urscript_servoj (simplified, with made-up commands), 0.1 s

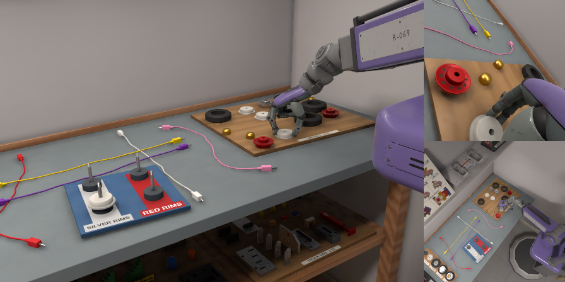R joints 19 72 44 36 -52 -68, 608 -95 27, 0 0 -100, 86 50 0, 37, tips 15 20 122, 23 72 123, 6 72 123, -8 31 75, -18 31 68. Torso joints 714. Base. Camera -196 693 447, 77 -52 -37, -57 -82 -3
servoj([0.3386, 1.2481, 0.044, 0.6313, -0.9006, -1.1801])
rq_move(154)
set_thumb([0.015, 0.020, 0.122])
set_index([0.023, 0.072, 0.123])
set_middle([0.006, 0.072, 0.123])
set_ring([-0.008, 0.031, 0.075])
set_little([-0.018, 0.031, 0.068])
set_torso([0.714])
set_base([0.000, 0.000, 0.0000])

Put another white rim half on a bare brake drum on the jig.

servoj([0.3319, 1.2833, 0.038, 0.6134, -0.9257, -1.1476])
rq_move(195)
set_thumb([0.017, 0.043, 0.116])
set_index([0.023, 0.058, 0.120])
set_middle([0.005, 0.059, 0.118])
set_ring([-0.008, 0.030, 0.071])
set_little([-0.016, 0.031, 0.064])
